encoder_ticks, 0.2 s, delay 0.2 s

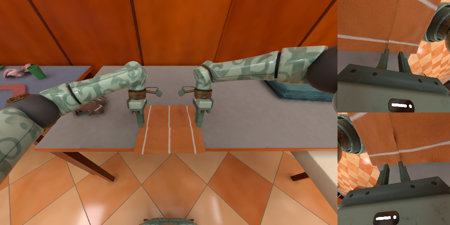R joints 120 20 -124 80 -81 93 108, 527 -134 807, -36 1 -93, 93 0 -36, 26. L joints 94 24 -82 79 142 -129 13, 525 124 806, -36 0 -93, -93 -1 36, 26. Torso joints 186. Base. Head 0 48. Camera 217 0 1216, 67 0 -74, 0 -100 0
3408,2274,634,2953,1127,3111,3276,26,3115,2320,1111,2952,3663,585,2198,26,186,0,0,2048,2048,2592

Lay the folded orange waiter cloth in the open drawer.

3467,2318,649,3067,1091,3047,3379,35,3141,2358,1124,3058,3617,614,2240,35,186,0,0,2048,2047,2592
